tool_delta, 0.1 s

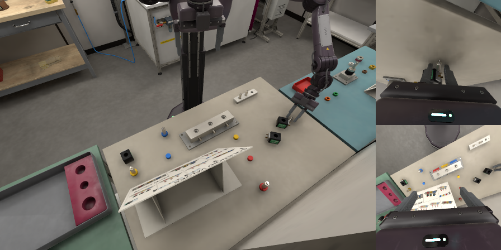R 26 320 518, 0 100 0, 98 0 18, 110. L 515 751 577, -44 79 -42, 69 0 -72, 29. Base. Camera 1620, -2 81 58, 100 2 0

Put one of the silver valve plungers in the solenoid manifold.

R500500500500500500500 L500500500500500500471 B500500500
